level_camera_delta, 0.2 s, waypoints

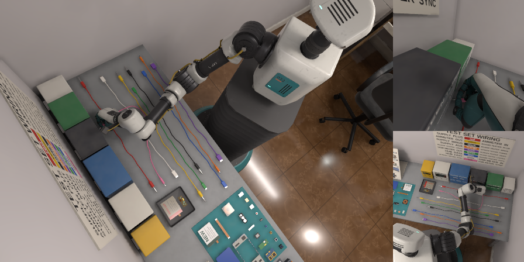R -217 1081 336, -32 91 -27, -64 0 77, 0, tips 17 39 106, 19 51 107, 7 44 68, -10 41 61, -22 40 54. Base. Camera 1118, 18 94 30, 98 -18 0

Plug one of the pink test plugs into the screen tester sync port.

R506504520500493500505t500492501i498511501m499500505r499500503l500500503 B500500500
